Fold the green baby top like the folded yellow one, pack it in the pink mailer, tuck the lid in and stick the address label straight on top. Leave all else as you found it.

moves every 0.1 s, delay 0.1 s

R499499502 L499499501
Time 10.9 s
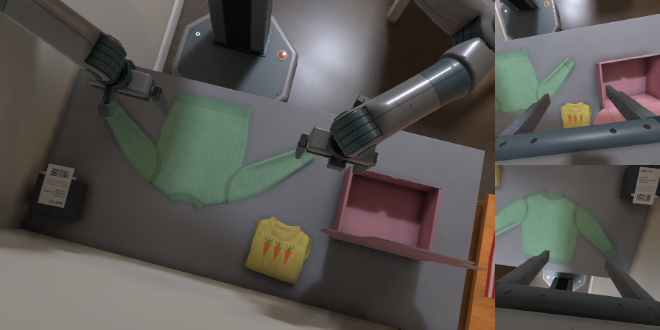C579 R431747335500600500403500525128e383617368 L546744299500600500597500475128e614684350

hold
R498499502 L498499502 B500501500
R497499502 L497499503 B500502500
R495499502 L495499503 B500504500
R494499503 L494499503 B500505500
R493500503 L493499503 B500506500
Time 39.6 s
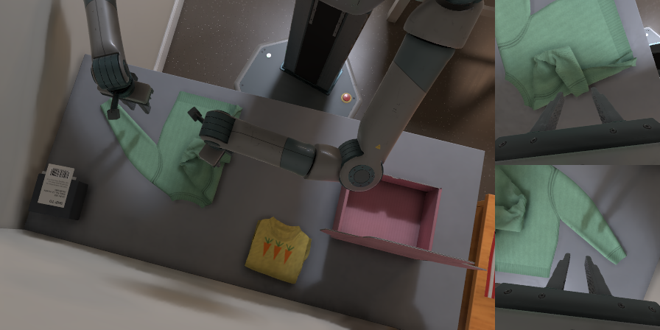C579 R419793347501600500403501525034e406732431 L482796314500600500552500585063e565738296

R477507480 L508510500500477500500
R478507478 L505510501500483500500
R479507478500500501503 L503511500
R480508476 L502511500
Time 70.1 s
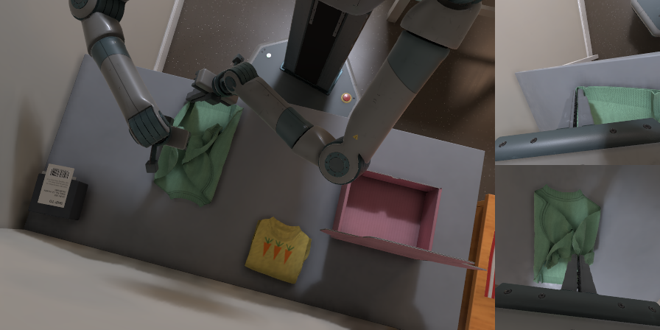C579 R449784321503599513403500526003e411721388 L454806361439579509575561474004e557738300

R530510493
R529512493 L501499500
R527514493 L501499500500500501500
R525515494
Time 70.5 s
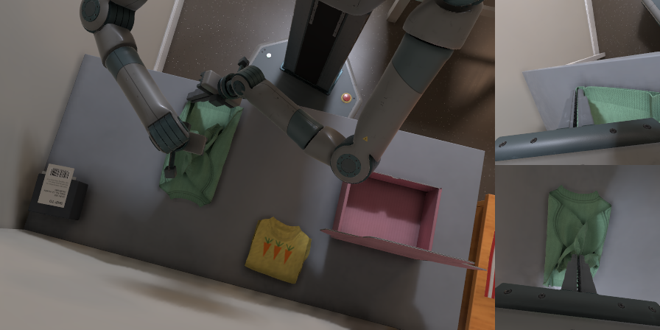C579 R459787318503599514403500526003e416725383 L454806361434574510570566474004e564744302

R523517495
R521518496
R519520496
R516521496
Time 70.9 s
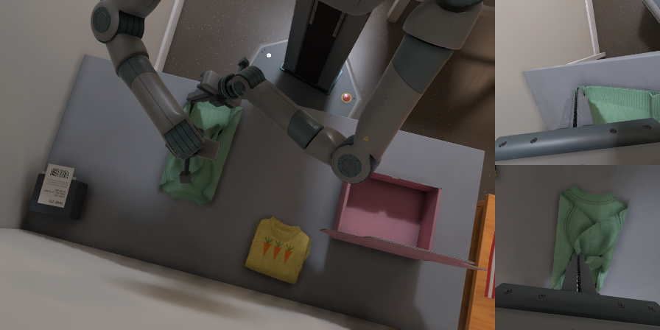C579 R467793316504599514403500526003e421729380 L454806360433574510570567474004e565744302

R513522497
R510521498
R506515499
R504507500
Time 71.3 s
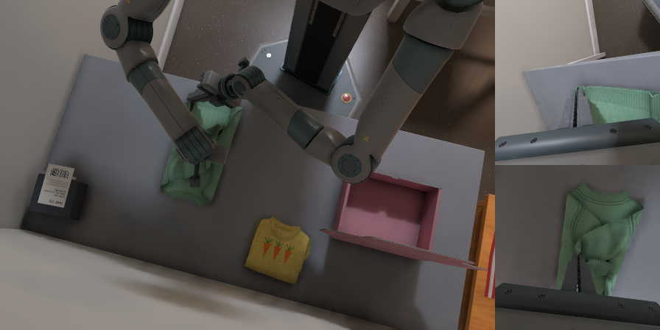C579 R471801315504599514403500526003e426733379 L454806360433574510570567474004e565744302

hold
hold
hold
R503500500 L504497500
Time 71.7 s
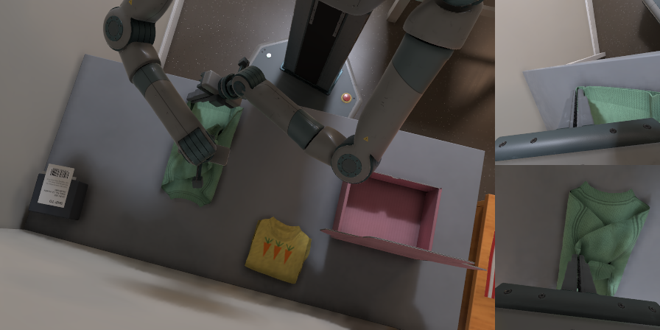C579 R472803315503599513403500526003e426734379 L454806360433574510570567474004e565744302

R506500499 L506495499
R508500499 L507494499
R508500499500500500510 L506494499500500500504
R508500499500500500505
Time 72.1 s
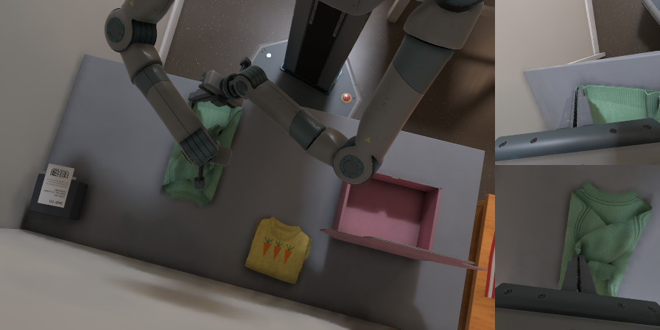C579 R473803314503599513403500526003e427734378 L455805360433574510570567474004e566744301

R507500499500500500509 L501497501500500500508
R507499499
R507499499500500500516 L499498502500500500507
R507499499 L498499502
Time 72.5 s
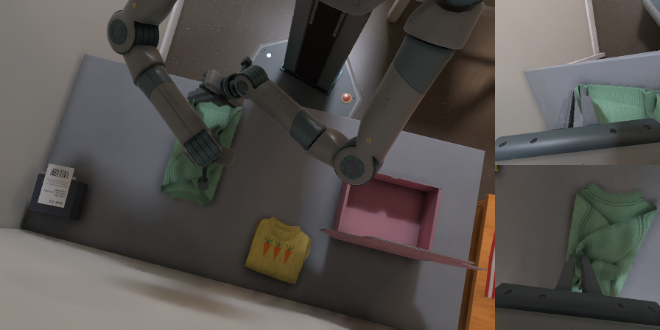C579 R475803314504599513403500526023e429735377 L456804360433574510570567474022e566743301

R506499499 L498499502500500500507
R506499499
R505498499 L500498501
R506496499 L503497500
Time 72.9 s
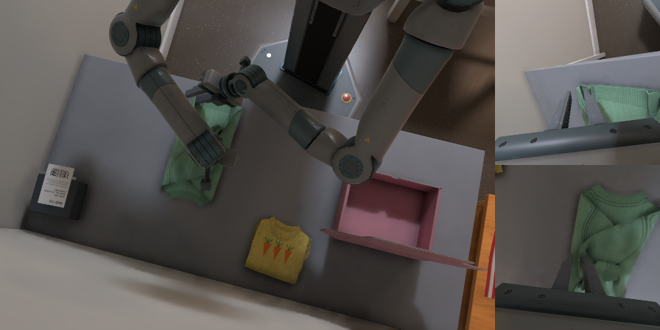C579 R477803313504599513403500526022e430735376 L455804360433574510570567474028e565743301

R505495499500500500504 L507496499
R505493500 L513496497
R503492500 L518495496e519504497
R500486500 L520494495e524508499
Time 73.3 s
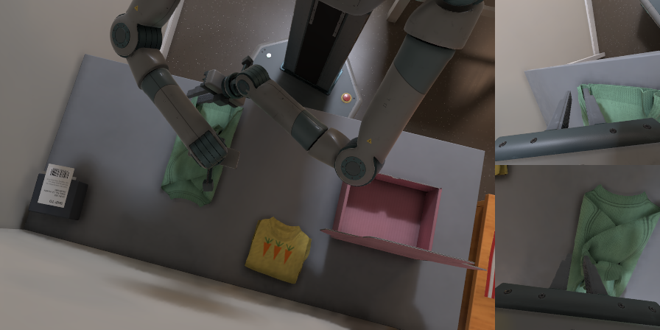C579 R479802313504599514403500526026e430735375 L457803360433574510570566474028e567743300

R496479499 L521493495499500500503e525508500
R490474499 L521494495497501496503e511499495
R485472498499498500503 L520494495495502491500
R478478498498493500500 L519494494494503488500
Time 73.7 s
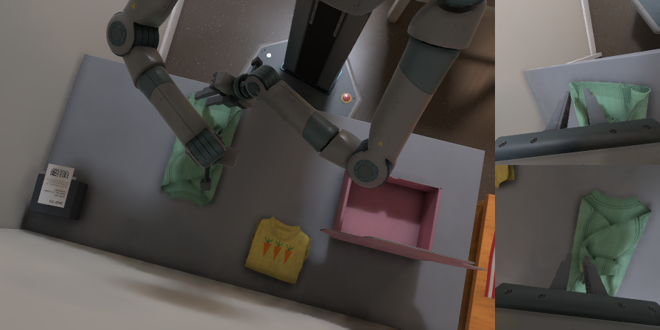C579 R477795312504599513403500526026e429732374 L464801358435575509571565473031e574745300

R473485496495486500505 L519493493493503486503
R465490494493481501500 L519492493493504486500
R459493493492478501503 L519491492493504485500
R451494492492478501500 L519490491493504485500
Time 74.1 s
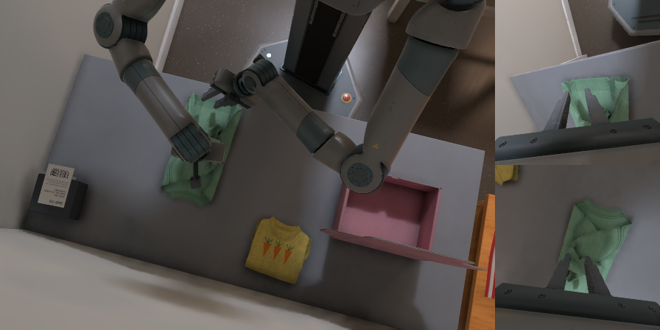C579 R467790311502600508401501510036e423728377 L470799355448585505579551466034e569739295

R449496492492479501500e473480520 L517490491493503486500
R461497494494485501500 L512492494495502490500
L507496497497501495503
hold
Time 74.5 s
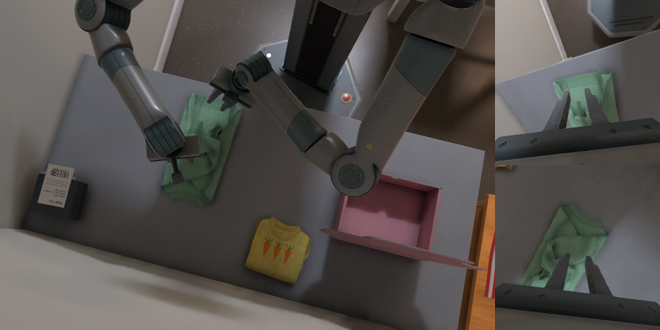C579 R452789308500600500401500488036e414722383 L475796353460592500584536460034e561731292

R501499500500500500500
L502499500500500500500
L501499500
hold
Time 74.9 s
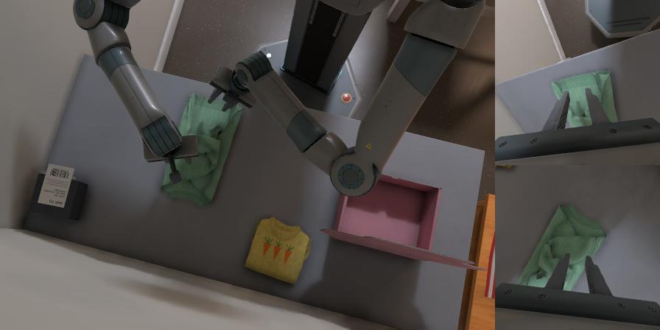C579 R451789308500600500401500487036e413721384 L476796352461592500584536460037e561730292

hold
hold
hold
R494500496500493500500 L506497489499505497500
R487501492500487500500 L511496477498510494500
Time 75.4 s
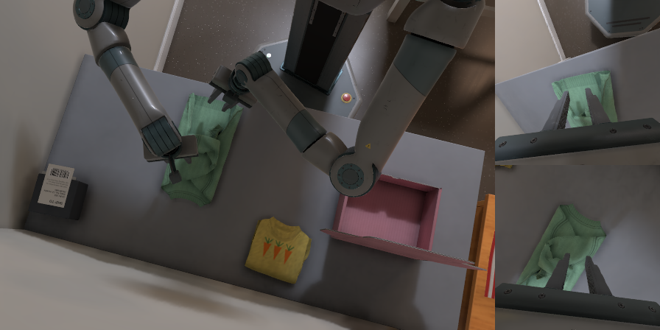C579 R451789308500600500401500487036e413721384 L476796352461592500584536459037e561730292

R481502488500481500500 L514495467498514492500
R481502487500480500500 L514495465498515491500
R482502487500479501500 L512496464498515490500
R483502488500479501500 L510496465497515490500
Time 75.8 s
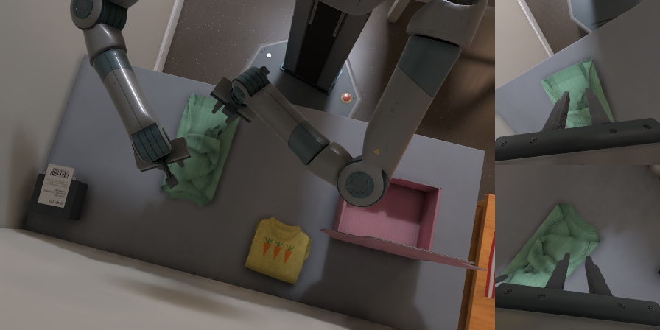C579 R445790304501600500405501467036e413719383 L479795342470595503580527446037e563721285

R484504490500479501500 L507497465497515490500
R485504490499480500500 L503498465497516491500
R487505490499480500500 L499498465498515493500
R489505490499480500500 L495499465498515495500
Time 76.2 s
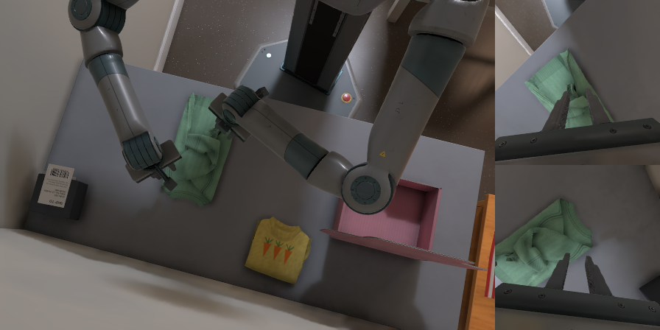C579 R440792300500600500416500446036e413716380 L481794330481598504571516432037e562711280

R491505491500480500500 L494500465498514496500
R492505492500480500500 L493502464497515496500
R494505493500480500500 L492503464497514496500
R496506494500480501500 L491504463497514496500
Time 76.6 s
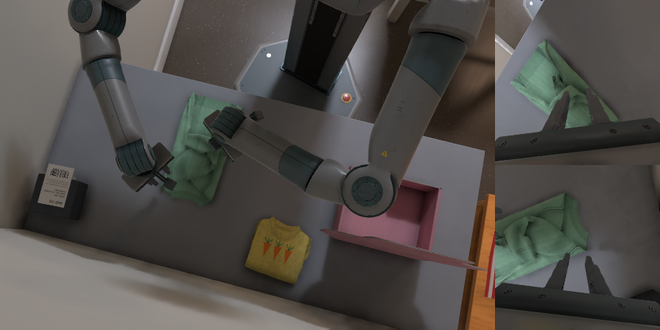C579 R436794297501600500431501428036e413715378 L479795318487599505559511420037e561704278

R498506494499486501500 L491504463497514496500
R499507494 L491505462497515497500
R499507494500498500500 L490506462497515497500
R500508495 L489507461497515497500
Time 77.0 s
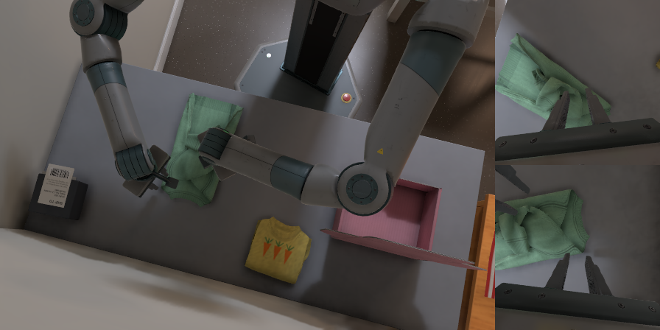C579 R435797295500600500443500418036e415715377 L476797305493600504545506411037e558701278

R501509495500500500500 L488508460497514497500
R502510496 L488509460497514497500
R503510497 L487510460497514497500
R503510498 L488510462498514497500
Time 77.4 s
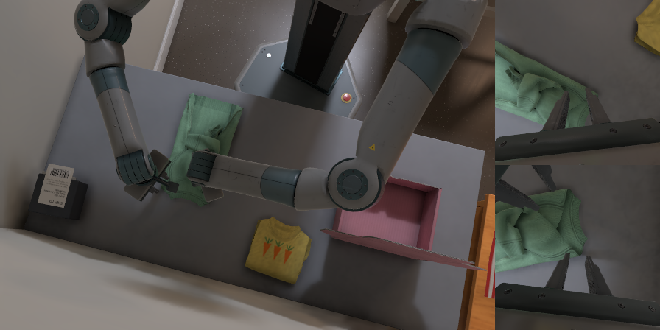C579 R435800293500600500443500418036e417716375 L471800292497600502530503405037e553700280

R503507499 L491508473498510498500
L496504486
hold
L502499500499500500500
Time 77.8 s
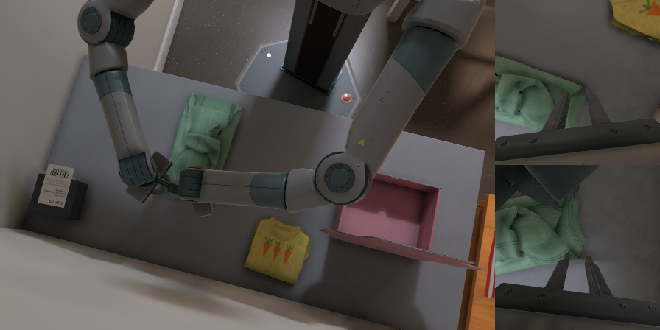C579 R435803292500600500443500418036e418718374 L468802283500600501519501402037e548702283

hold
hold
L501499500
R501499500e507511500
Re511520502
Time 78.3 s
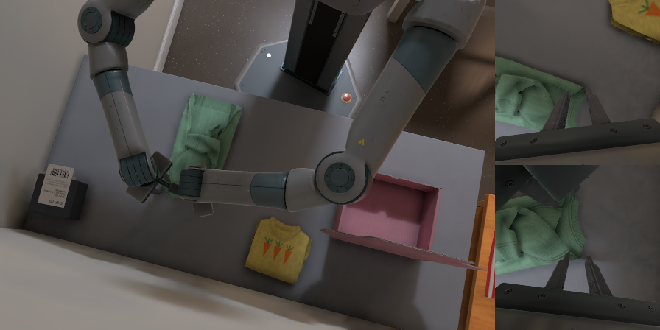C579 R436803292500600500443500418036e418718374 L468802283500600500520500402037e547702284

Re515526503
Re517526503
Re518525502
Re519525502 L501499501
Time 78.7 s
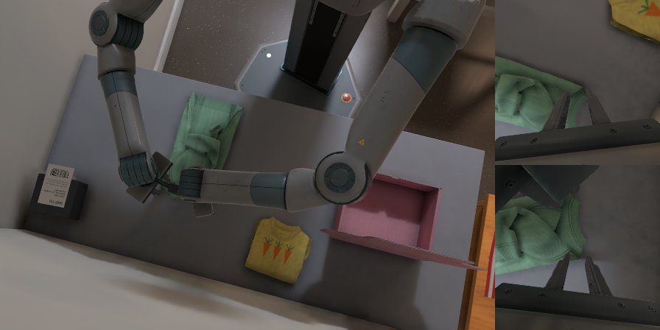C579 R436802292500600500443500418036e421725376 L468802283500600500520500402037e548702283

Re520524501
R501499501
Re511510498
hold
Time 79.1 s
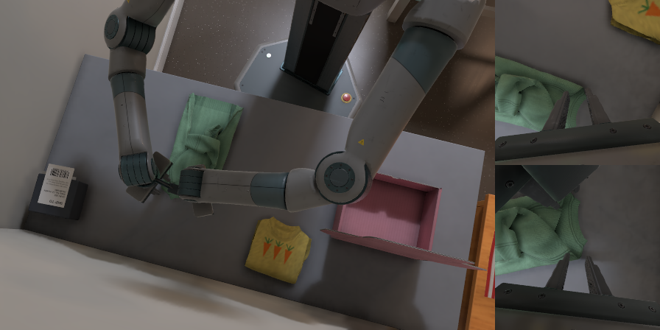C579 R436803292501600500443500418036e427733377 L468802283500600500520500402037e547702284

hold
hold
R501499500
R501503500501500500500 L501503500501500500500
R501507500502500500500 L501508500503500499500
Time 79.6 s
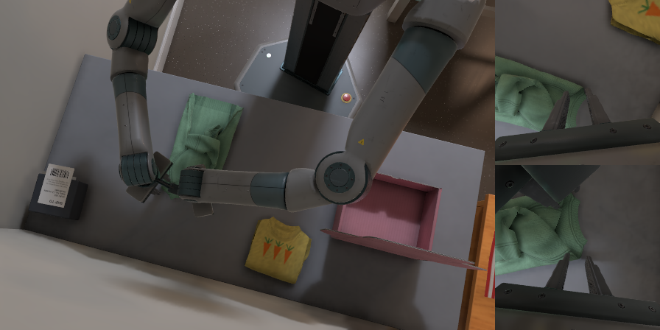C579 R436803292500600500443500418036e428734377 L468802283500600500520500402037e547702284

R501511500503500499500 L501512499504500499500
R500512501504500499500 L501513499504500499500
R501512501504500499500 L500512499503500499500
R501511501504500499500 L500511500503500500500
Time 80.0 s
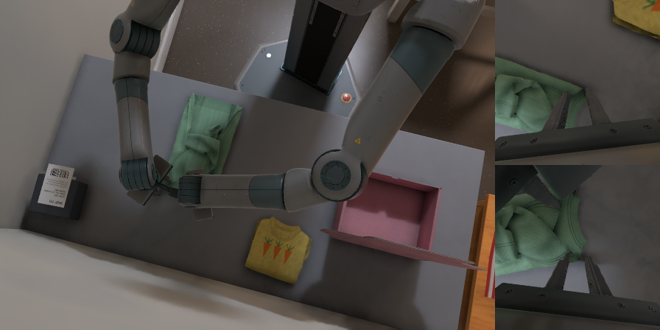C579 R435807292501600504443504418036e430734375 L468806282501600504520504402037e546705285

L501508501502500500500
R501504502501500500496 L501504501501500500496
R502501503 L501501502
R502501503500500500492 L501501502500500500496
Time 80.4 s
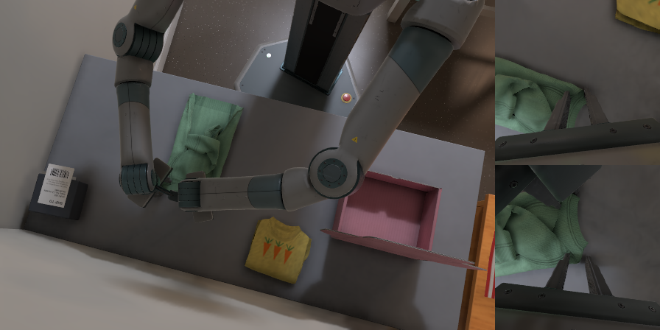C579 R436809292502600507443507418032e432733372 L468809283501600507520506402033e545707287

R502501503 L501501503
R501501503500500500497 L502501503500500500496
R502501504
R501501504500500501495 L502501503499500500496
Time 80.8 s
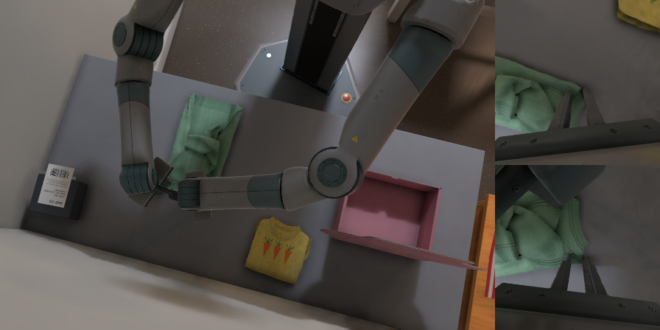C579 R436809292502600507443507418025e432734373 L468809283501600507520507402025e545707287

R502501504 L502501503
R501501504500500500496 L502501503499500500495
R501501504500500500500 L502501503
R501501504500500500496 L502501503500500500496
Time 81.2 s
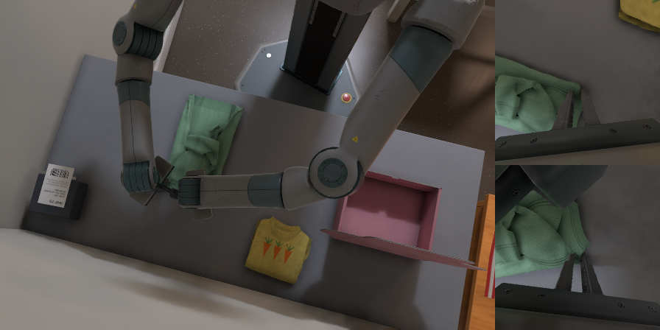C579 R436809293502600507443507418016e432734374 L468809284501600507520506402017e545707287

R501501504 L502501503
R501501504500500501497 L503501503500500499496
R501501504 L503501504
R501501505500500500497 L503501504500500499497
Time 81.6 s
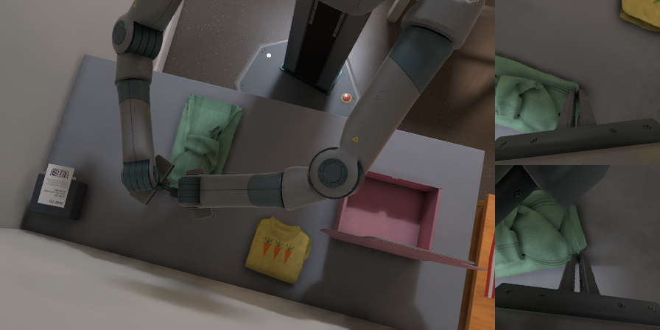C579 R437809294502600507443507418009e431735374 L468809285501600507520506402009e545707287

L502501504500500500500
R501501504 L502501503500500500503
R501501503
R501501503
